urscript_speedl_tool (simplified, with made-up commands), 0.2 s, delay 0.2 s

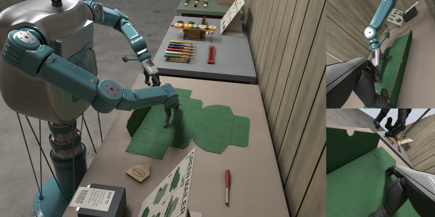R 56 780 1160, 2 100 3, 29 -3 96, 96, tips 15 -37 105, 21 129 107, 4 128 109. L -30 684 1278, 13 99 -9, -60 15 79, 28, tips 16 -17 106, 16 -77 107, 6 -43 75. Base. Camera 777, 1 53 85, 100 -3 0

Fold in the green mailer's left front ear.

right: speedl(in_tool([0.000, 0.000, 0.000, 0.00, 0.00, 0.00]), a=5)
right: rq_move(0)
right: set_thumb([0.000, 0.000, 0.000])
right: set_index([0.000, 0.000, 0.000])
right: set_middle([0.000, 0.000, 0.000])
left: speedl(in_tool([-0.054, 0.080, -0.010, 0.04, 0.04, -0.24]), a=5)
left: rq_move(180)
left: set_thumb([0.000, 0.000, 0.000])
left: set_index([0.000, 0.000, 0.000])
left: set_middle([0.000, 0.000, 0.000])
set_base([0.000, 0.000, 0.00])
